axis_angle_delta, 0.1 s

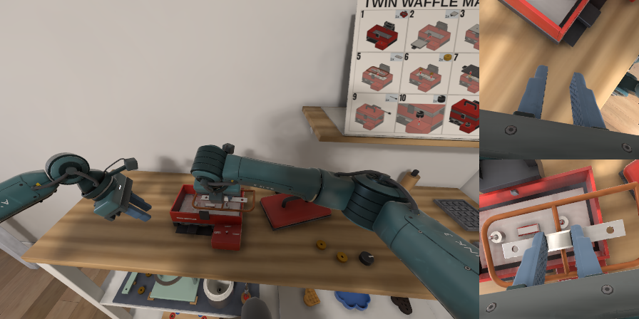R 486 81 125, 46 -2 -89, -2 -100 1, 27. L 424 295 105, 19 -43 -88, -92 -40 0, 26. Base. Head 4 36. Camera 117 7 522, 81 6 -58, 7 -100 0

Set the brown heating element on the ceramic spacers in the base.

right position: 2.1 4.2 -0.9; rotation: 0.70 -0.65 0.31 0.9; gripper: 0.0
left position: 0.0 0.0 0.0; rotation: -0.93 -0.33 -0.13 0.1; gripper: 2.7
base: 0.0 0.0 0.0
head: 0.0 0.2
